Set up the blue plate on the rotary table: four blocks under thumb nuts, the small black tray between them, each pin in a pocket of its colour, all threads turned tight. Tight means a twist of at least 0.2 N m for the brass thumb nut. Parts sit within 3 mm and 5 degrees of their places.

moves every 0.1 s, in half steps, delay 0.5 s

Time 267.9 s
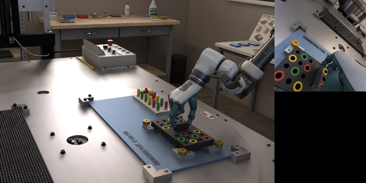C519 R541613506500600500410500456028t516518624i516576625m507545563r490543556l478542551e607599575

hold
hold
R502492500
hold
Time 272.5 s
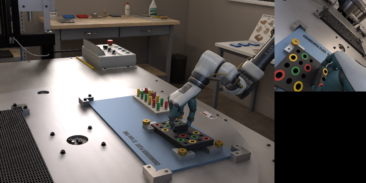C519 R541615507500600500410500456028t515518624i516576625m507545563r490543556l478542551e608600575

R504490502
hold
hold
R502492500
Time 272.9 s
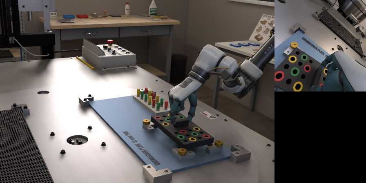C519 R541609506500600500410500456028t516518624i516576625m507545563r490543556l478542551e606598574

R500490502
R500492504
R502498504
R504504502
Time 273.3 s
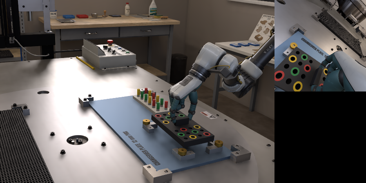C519 R541609506500600500410500456028t516517624i516576625m507545563r490543556l478542551e606598574

R504504500
R502504498
R502504500
R504504500
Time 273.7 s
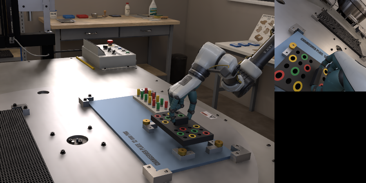C519 R540609507500600500410500456028t516517624i516576625m507545563r490543556l478542551e606598575

R504504502
R504504500
R502506500
R502506500
